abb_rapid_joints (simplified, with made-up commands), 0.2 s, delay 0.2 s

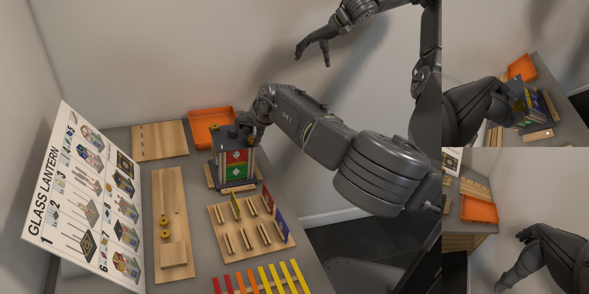R joints 11 124 13 132 97 -67 67, 400 -308 251, 0 0 -100, 95 -32 0, 81, tips 13 -10 103, 18 89 104, 3 90 105, -11 90 102, -24 88 86. L joints 121 29 -115 100 101 -43 23, 532 14 161, 0 0 -100, -68 73 0, 9, tips 12 -25 104, 14 -57 105, 5 -37 58, -8 -34 52, -17 -33 47. Torso joints 656. Base. Camera 450 692 695, 19 -75 -64, -97 -23 -1
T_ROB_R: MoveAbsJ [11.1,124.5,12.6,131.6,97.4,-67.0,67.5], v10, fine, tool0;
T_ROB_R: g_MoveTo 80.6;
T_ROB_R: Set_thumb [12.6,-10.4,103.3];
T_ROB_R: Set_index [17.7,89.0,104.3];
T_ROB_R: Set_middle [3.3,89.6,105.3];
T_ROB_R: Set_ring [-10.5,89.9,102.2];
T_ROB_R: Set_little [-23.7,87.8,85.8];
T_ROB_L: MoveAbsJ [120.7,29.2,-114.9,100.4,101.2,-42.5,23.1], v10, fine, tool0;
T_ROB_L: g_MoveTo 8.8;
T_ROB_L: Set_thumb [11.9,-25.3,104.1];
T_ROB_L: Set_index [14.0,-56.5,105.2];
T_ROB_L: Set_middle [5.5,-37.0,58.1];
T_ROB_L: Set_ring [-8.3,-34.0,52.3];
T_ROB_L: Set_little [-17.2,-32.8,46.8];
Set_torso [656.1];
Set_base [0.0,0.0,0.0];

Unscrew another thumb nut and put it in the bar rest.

T_ROB_R: MoveAbsJ [11.0,124.5,12.7,131.5,97.5,-67.0,67.5], v10, fine, tool0;
T_ROB_L: MoveAbsJ [127.9,23.9,-121.8,104.2,89.7,-44.4,56.2], v150, fine, tool0;
T_ROB_L: g_MoveTo 0.0;
T_ROB_L: Set_thumb [15.9,-51.5,92.5];
T_ROB_L: Set_index [17.3,-28.0,93.1];
T_ROB_L: Set_middle [5.5,-37.0,54.5];
T_ROB_L: Set_ring [-8.2,-33.9,49.2];
T_ROB_L: Set_little [-17.1,-32.7,43.9];
Set_base [-0.1,0.2,0.0];
